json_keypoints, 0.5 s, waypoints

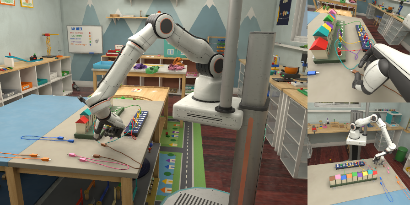R 470 361 812, 40 -4 -92, -14 -99 -2, 8, tips 25 45 155, 25 89 157, 9 61 105, -14 57 94, -31 55 85. Base. Camera -275 1302 1338, 43 -86 -28, -89 -45 2
{"arm": {"points": [422.6, 366.5, 921.7, 472.4, 375.2, 811.9, 468.3, 347.1, 811.5], "thumb": [24.6, 45.5, 155.0], "index": [24.6, 89.1, 157.0], "middle": [9.2, 61.3, 105.3], "ring": [-14.1, 57.0, 94.1], "little": [-30.7, 55.1, 84.8]}, "base": [0.0, 0.0, 0.000]}

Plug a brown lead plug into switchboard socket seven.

{"arm": {"points": [422.1, 368.4, 896.8, 471.0, 376.0, 786.6, 467.0, 348.1, 786.5], "thumb": [24.7, 45.5, 155.0], "index": [24.1, 88.7, 157.0], "middle": [9.1, 61.5, 105.6], "ring": [-14.1, 57.1, 94.0], "little": [-30.4, 55.1, 84.9]}, "base": [-0.1, -0.1, 0.000]}
